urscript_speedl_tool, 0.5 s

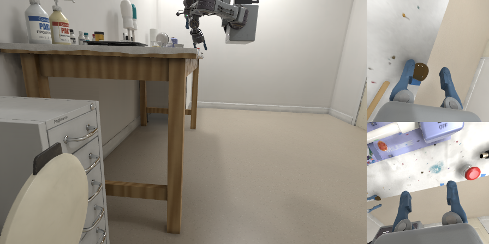R 25 -247 1921, 0 100 0, 9 0 100, 72. L 114 -61 1543, 30 86 42, 94 -33 0, 51. Base. Camera 765, 1 28 96, 100 -3 0

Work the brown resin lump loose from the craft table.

speedl(in_tool([0.000, 0.000, 0.000, 0.00, 0.00, 0.00]), a=5) # right
rq_move(0) # right
speedl(in_tool([-0.002, 0.009, 0.003, 0.00, -0.01, 0.01]), a=5) # left
rq_move(78) # left
set_base([0.000, 0.000, 0.000])
